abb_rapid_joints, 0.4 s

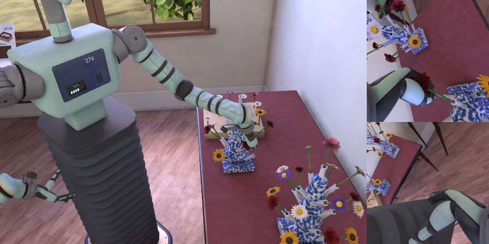R joints -28 75 -30 129 -95 39 -134, 123 -203 1000, -33 92 -22, 54 -1 -84, 81, tips 13 -10 103, 18 89 104, 3 90 105. L joints 24 28 -2 72 42 -105 18, 453 440 945, -45 42 -79, -86 2 50, 3, tips 11 -31 104, 20 -50 105, 5 -43 104. Torso joints 442. Base. Camera 951 -374 1781, -59 54 -60, 71 70 -6
T_ROB_R: MoveAbsJ [-28.0,74.6,-29.9,129.2,-95.3,38.7,-133.5], vmax, fine, tool0;
T_ROB_R: g_MoveTo 80.6;
T_ROB_R: Set_thumb [12.6,-10.4,103.3];
T_ROB_R: Set_index [17.8,89.0,104.3];
T_ROB_R: Set_middle [3.4,89.6,105.3];
T_ROB_L: MoveAbsJ [23.6,28.2,-2.4,72.4,42.2,-104.6,18.5], vmax, fine, tool0;
T_ROB_L: g_MoveTo 3.3;
T_ROB_L: Set_thumb [11.5,-30.6,103.9];
T_ROB_L: Set_index [19.9,-49.5,104.8];
T_ROB_L: Set_middle [5.3,-43.5,103.6];
Set_torso [442.1];
Set_base [0.0,0.0,0.0];

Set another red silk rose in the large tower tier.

T_ROB_R: Set_thumb [12.6,-10.3,103.3];
T_ROB_L: MoveAbsJ [20.5,29.3,-3.1,71.4,41.0,-98.4,16.0], vmax, fine, tool0;
T_ROB_L: g_MoveTo 0.0;
T_ROB_L: Set_thumb [12.8,-33.9,103.5];
T_ROB_L: Set_index [19.3,-46.4,104.1];
Set_base [0.1,-0.1,0.0];
